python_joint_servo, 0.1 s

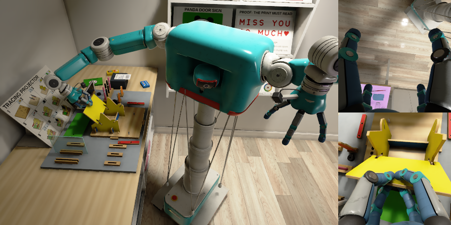R joints 51 63 -66 47 107 -107 -6, 376 -514 167, -55 33 -77, 82 6 -56, 5, tips 0 -8 122, 9 0 122, 0 10 122, -10 0 122. L joints 11 110 18 127 -56 99 -45, 265 390 464, 0 0 -100, 0 -100 0, 126, tips 0 73 123, 73 0 123, 0 -73 123, -73 0 123. Torso joints 599. Base. Camera 829 377 862, -61 -47 -63, -62 78 2
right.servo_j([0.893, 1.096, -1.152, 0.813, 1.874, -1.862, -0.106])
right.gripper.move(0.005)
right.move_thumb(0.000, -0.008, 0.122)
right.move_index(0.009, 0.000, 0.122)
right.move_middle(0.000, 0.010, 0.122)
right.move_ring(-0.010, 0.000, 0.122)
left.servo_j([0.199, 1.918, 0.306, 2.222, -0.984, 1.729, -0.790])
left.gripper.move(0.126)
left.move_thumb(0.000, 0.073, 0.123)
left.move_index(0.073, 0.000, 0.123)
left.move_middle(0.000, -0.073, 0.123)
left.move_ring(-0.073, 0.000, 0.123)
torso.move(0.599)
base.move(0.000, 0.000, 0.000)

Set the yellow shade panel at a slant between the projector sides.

right.servo_j([0.881, 1.098, -1.149, 0.832, 1.876, -1.850, -0.094])
right.gripper.move(0.000)
right.move_thumb(0.000, 0.011, 0.109)
right.move_index(-0.021, 0.000, 0.098)
right.move_middle(0.000, -0.021, 0.097)
right.move_ring(0.020, 0.001, 0.098)
left.servo_j([0.200, 1.917, 0.306, 2.222, -0.984, 1.729, -0.790])
